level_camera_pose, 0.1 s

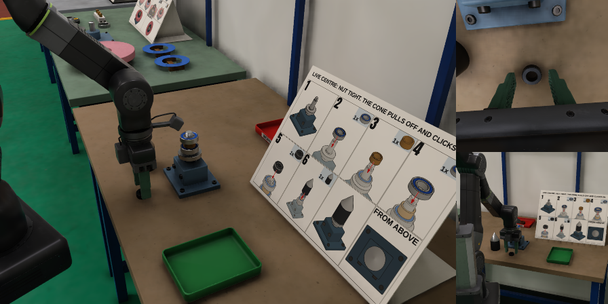R -187 569 801, 0 100 0, 42 0 -91, 46. Base. Camera 595, 0 51 86, 100 0 0
R453642450500600500542500409046 B500500500

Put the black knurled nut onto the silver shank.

R453645450500600500542500409046
